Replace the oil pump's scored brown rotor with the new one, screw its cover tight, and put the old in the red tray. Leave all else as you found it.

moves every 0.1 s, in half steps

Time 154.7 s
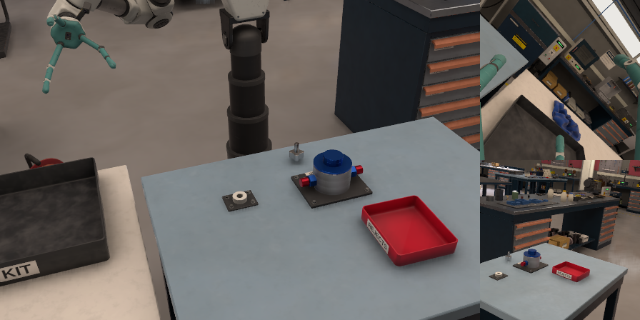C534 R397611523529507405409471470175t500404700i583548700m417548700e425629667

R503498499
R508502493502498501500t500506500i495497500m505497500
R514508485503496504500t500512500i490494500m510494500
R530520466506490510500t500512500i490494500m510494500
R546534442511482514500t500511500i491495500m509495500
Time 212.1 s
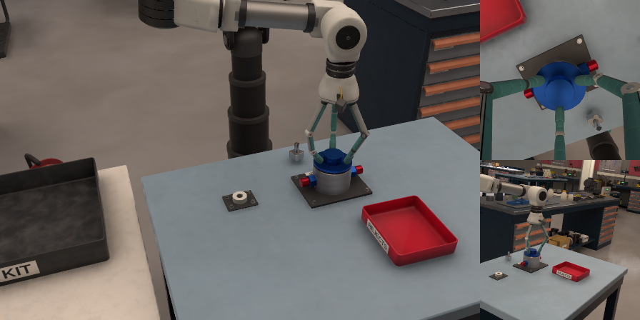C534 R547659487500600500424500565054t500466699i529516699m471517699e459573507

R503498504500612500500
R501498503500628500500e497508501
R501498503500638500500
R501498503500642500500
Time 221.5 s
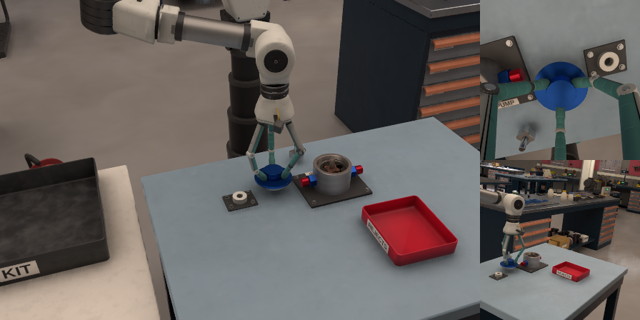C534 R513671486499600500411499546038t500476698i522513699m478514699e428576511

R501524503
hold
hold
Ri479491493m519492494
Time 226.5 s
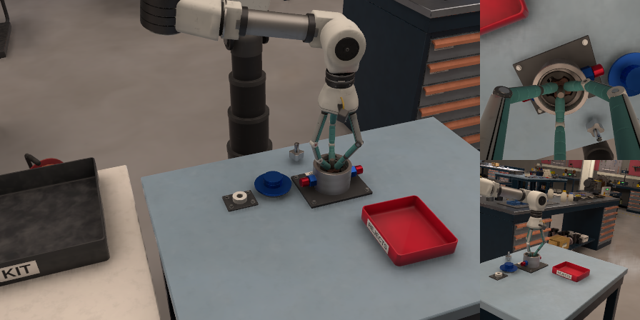C534 R547665487500600500416500554012t500490700i511506699m487507699e459576508

Rt500499500i496498501m503498501
Ri501501500m503498501
Rm504498500
R501496503t500503499i496498498
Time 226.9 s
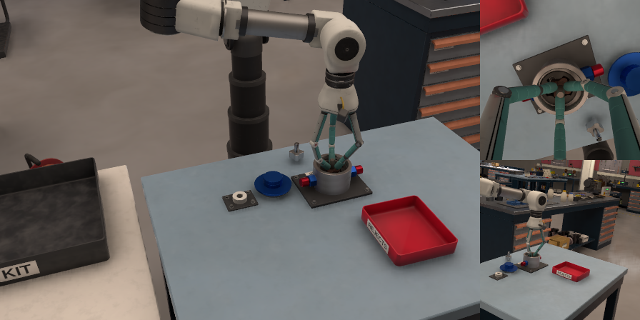C534 R547665487500600500416500554011t500489700i512507699m491505700e459576508

R501486503t500507498i489494497m507496497
R501474503t500507497m508495496e499482497
R501458503t500508497i489493496m511494495
R502444501t500509497i487492495m513493495
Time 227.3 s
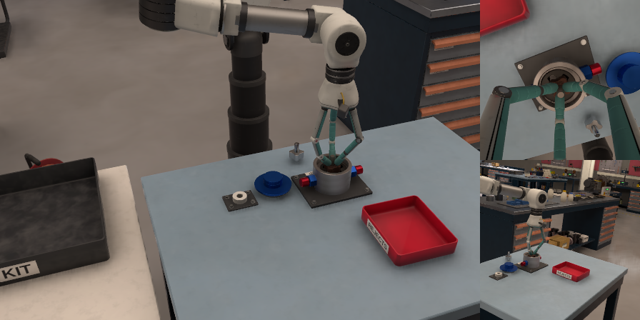C534 R547662487500600500416500554008t500490699i509505700m491505699e459574507

R506420496498500499500t500510497i485491494m514492494
R515406487495500496500t500512496i483490493m516491493
R535418459487500489500t500513495i481490492m517490492
R557446432479500483500t500514494i480489491m518490491
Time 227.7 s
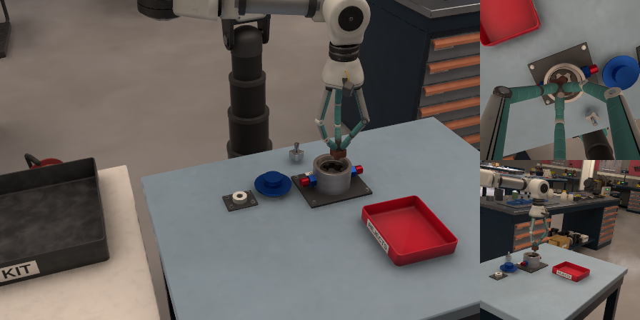C534 R550649483503600496416505554007t500491699i509505699m491504699e459568507

R574472407471500477500e526496501
R583488396467500475500t500513495
R585496392464500474500
R587498393464500474500
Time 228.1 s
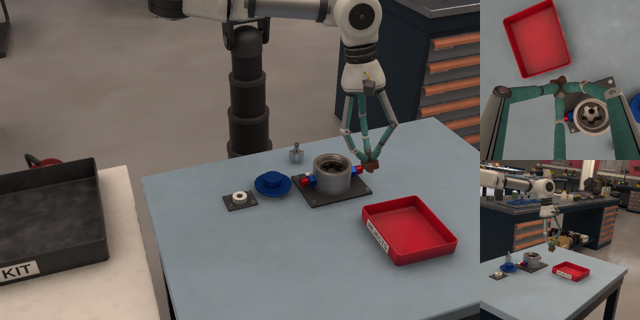C534 R562647468514597482418522553006t500491698i509506699m491505699e464568507

R585504392463500471500
R584514394465500472500
R571538408469500476500
R560560427474500481500
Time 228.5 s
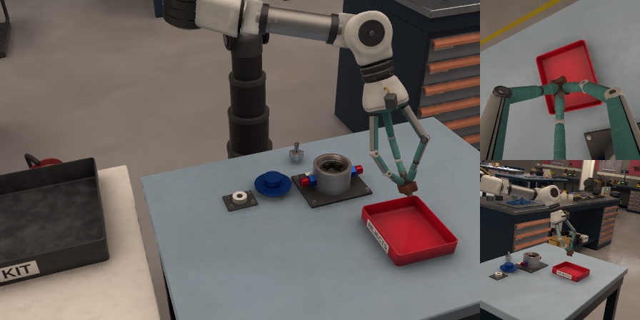C534 R577649448528589464423544546007t500491698i509506699m491505699e471574509

R538566454482500487500
R522556477
R508534493
hold
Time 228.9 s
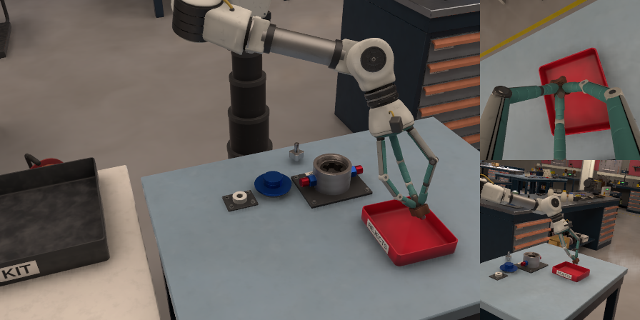C534 R581658443532585459425549544007t500491698i509506699m491505699e475581510

R501504503
R501500503498500499500
Rt500512496i480488490
hold
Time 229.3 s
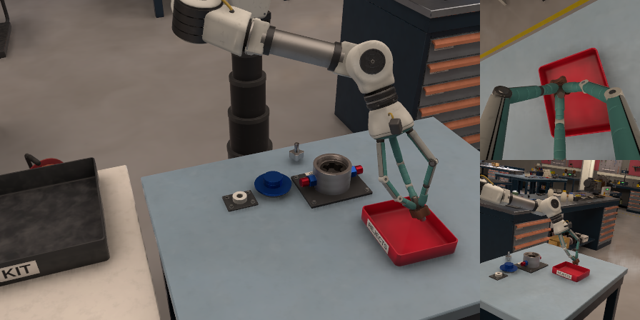C534 R581658443533585458425550543007t500491698i509506699m491505699e475582511

R500498504
R496508505m519491492
R493522505
R491544505
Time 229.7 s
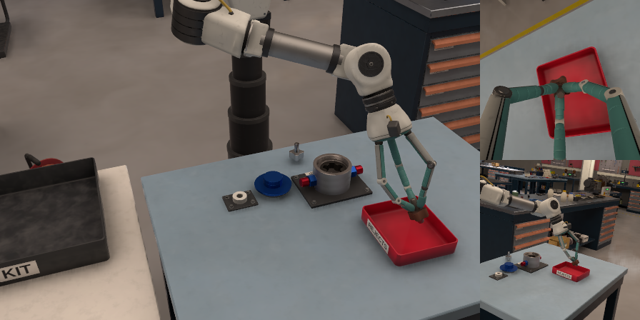C534 R581660443533585458425550543007t500491699i509505699m491505699e474583511

R493562505e507528508
R497560505
R500546504
R500526504
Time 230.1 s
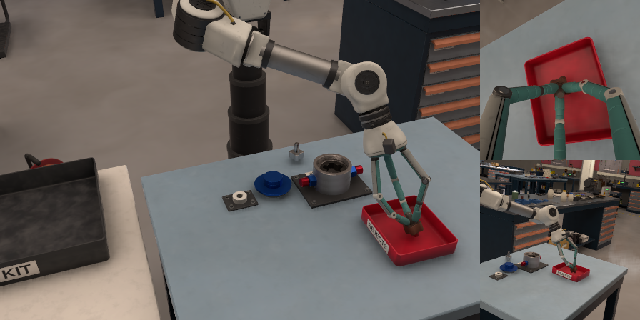C534 R580669443533585458425550543007t500491699i509505699m491505699e475587512

hold
R501502503
hold
hold
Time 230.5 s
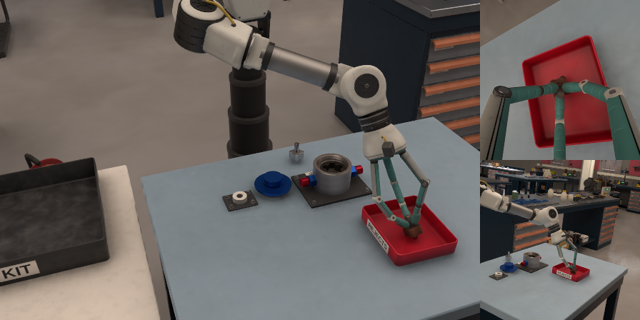C534 R580671443533585458425550543007t500491699i509505699m491505699e475588512

hold
R500496504t500506498i489494496m509496497
Rt500501500i500500501m500500501
Rt500499500i501500500m499500500
Rt500498499i501500499m499500499
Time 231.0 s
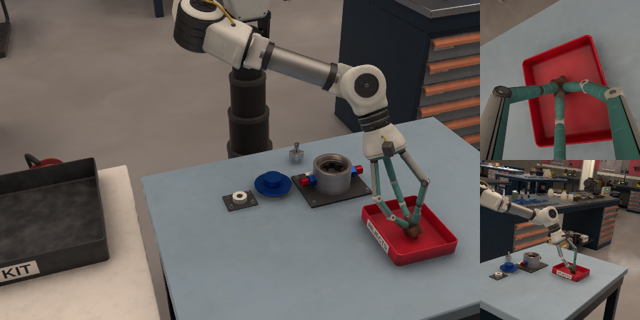C534 R580671443533585458425550543010t500490699i510506700m490506700e475588512

R499496502t500498500i501500499m499501499
R498494504t500497500i502501499m498501499
R497484507t500491501i507504500m493504500
R494472513t500488500i510506500m490506500
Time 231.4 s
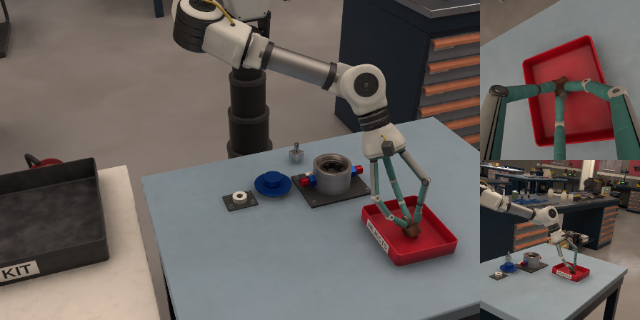C534 R580670443533585458425550543015t500487699i512507699m487507699e475588512

R490448515t500490501
R486424520
R486398524i502501500
R480390533502502501500
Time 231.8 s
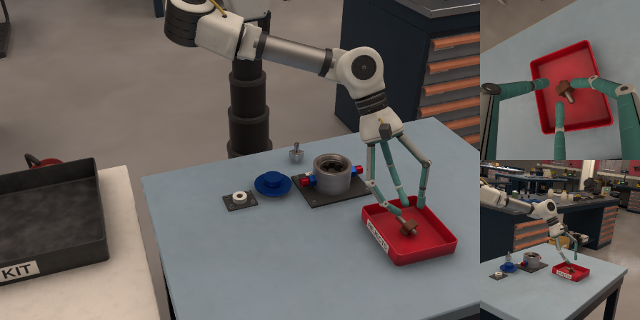C534 R578660446533585458425551543037t500475700i521513699m478512699e470583510

R464406556505504503500
R445438582508506502500
R430470604510508503500
R424488612513508502500
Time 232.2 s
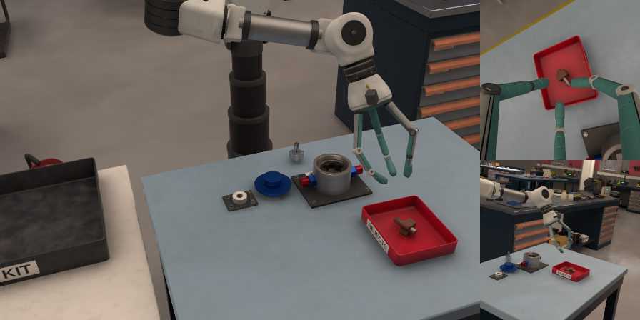C534 R572649454532586459426549546038t500475700i522513699m478512699e459577508

R422496616513508504500
R424500617517508506500e428490501
R424500617520508510500
R425500615523510513500
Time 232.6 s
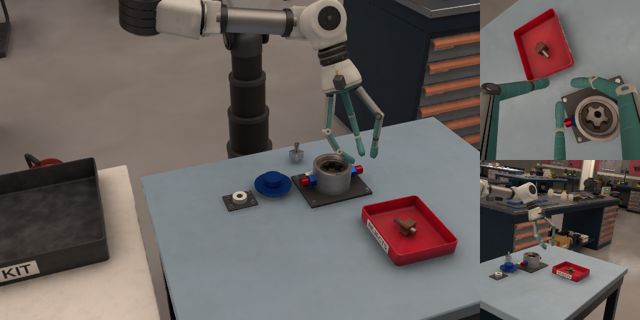C534 R559649472528589464427544553038t500475700i522513699m478512699e447576508

R425500615525510517500
R425500615529510518500
R426500613532510522500
R427500611535510524500
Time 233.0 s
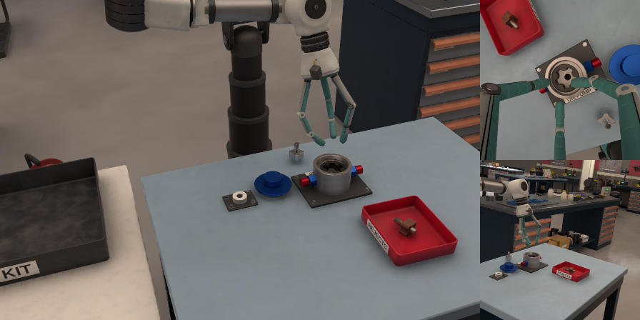C534 R545650493518596477428529563038t500475700i522513699m478512699e441574508

R429506610536510526500
R433516603534508525500
R445538587529508523500
R459558562521506517500
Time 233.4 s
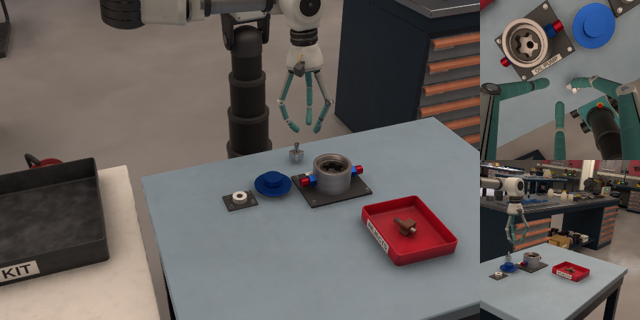C534 R533652510505600494429507570038t500475700i522513699m478512699e439573509

R477562538513504511500
R490552520e503524504
R497532510e499510502
hold
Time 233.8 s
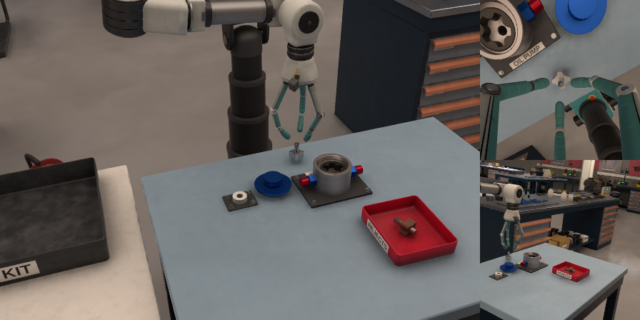C534 R530661515500600500430500571038t500475700i522513699m478512699e439577509

hold
hold
hold
R501504503t500504499i498499500m502499500
R499510502t500506499i496498500m504498500
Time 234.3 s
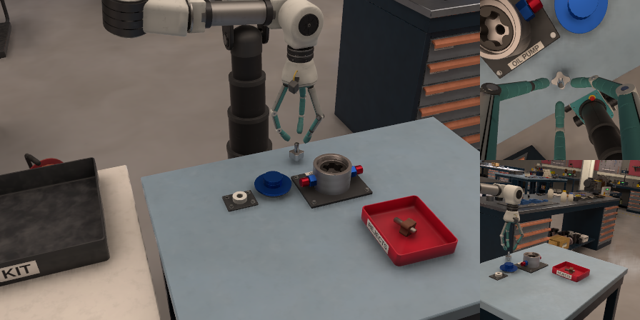C534 R530662515500600500430500571037t500476700i522513699m478512699e439577509

R499520502t500505500i496498500
R499528502t500504500i496498500m504498500
R499532502t500504500i496498500m503498500
R499534502t500505500i496498500m503498500
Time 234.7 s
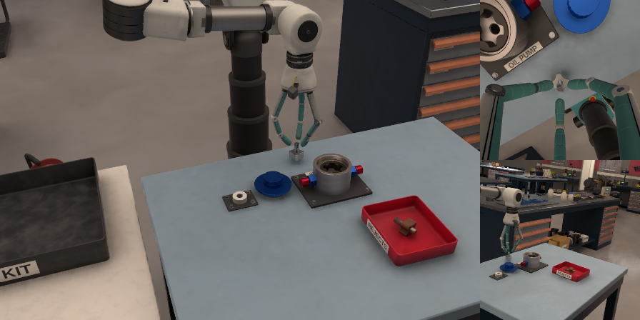C534 R529666515500600500430500571024t500482699i516510699m483509699e439579509

R500528500t500504500i497498500m503498500
R501522503t500504500i497497500m503498500
R501514503t500504500i497498500m503498500
Rt500504500i496498500m503498500
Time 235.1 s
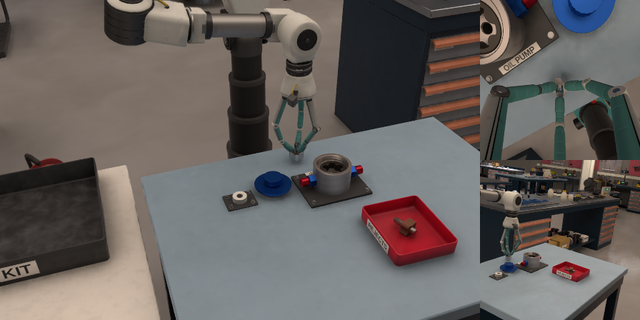C534 R529670515500600500430500571014t500488699i512507699m487507699e439582510

Rt500504500i496498500m503498500
Rt500504500i496498500m503498500
Rt500501500i500499500m500501500
Rt500505498i493496497m507497497
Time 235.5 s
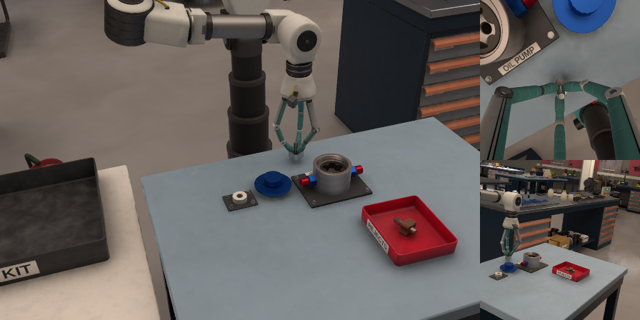C534 R529671515500600500430500571010t500491700i510506700m489506699e439582510

Rt500511495i486492494m514492494
Rt500514494i481489491m519489492
R501494503
R503486504
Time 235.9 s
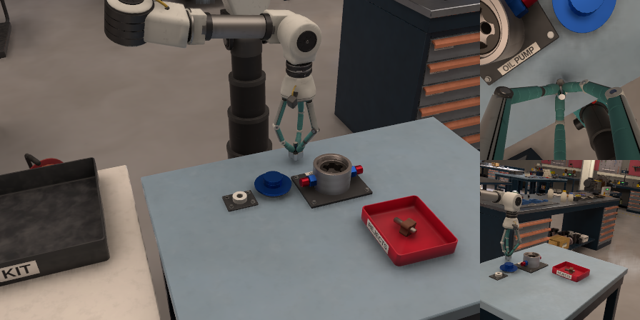C534 R529671515500600500430500571006t500493698i509505699m490506699e439582510

R503470504
R502446501
R503420499
R507398490499504502500
